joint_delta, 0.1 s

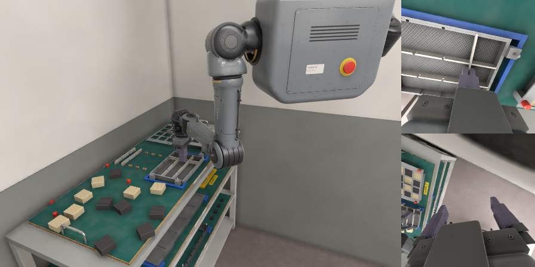R joints 121 22 -123 84 -73 30 149, 560 -173 399, 0 0 -100, 0 -100 0, 94. L joints -9 -1 16 105 10 -96 30, 358 358 34, 0 0 -100, 83 -56 0, 2. Torso joints 535. Base. Camera -725 455 656, 90 -15 -41, -18 -98 -3

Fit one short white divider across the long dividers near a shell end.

L500499501497500503499498 B500500500
